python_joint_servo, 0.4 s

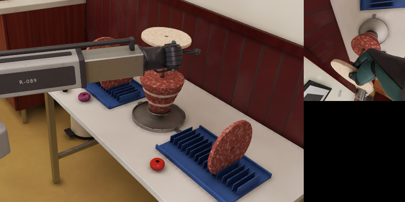R joints 41 93 158 65 -73 100, 731 -327 370, 85 47 25, 23 11 -97, 8, tips 15 35 122, 20 59 122, 3 58 123, -12 57 119, -27 54 107. Torso joints 632. Base. Camera -418 -869 886, 76 40 -52, 51 -86 7
arm.servo_j([0.719, 1.625, 0.158, 1.140, -1.268, 1.747])
arm.gripper.move(0.008)
arm.move_thumb(0.015, 0.035, 0.122)
arm.move_index(0.020, 0.059, 0.122)
arm.move_middle(0.003, 0.058, 0.123)
arm.move_ring(-0.012, 0.057, 0.119)
arm.move_little(-0.027, 0.054, 0.107)
torso.move(0.632)
base.move(0.000, 0.000, 0.000)

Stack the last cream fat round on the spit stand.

arm.servo_j([0.723, 1.601, 0.155, 1.154, -1.251, 1.700])
arm.gripper.move(0.000)
arm.move_thumb(0.019, 0.070, 0.102)
arm.move_index(0.020, 0.042, 0.116)
arm.move_middle(0.005, 0.043, 0.115)
arm.move_ring(-0.012, 0.056, 0.118)
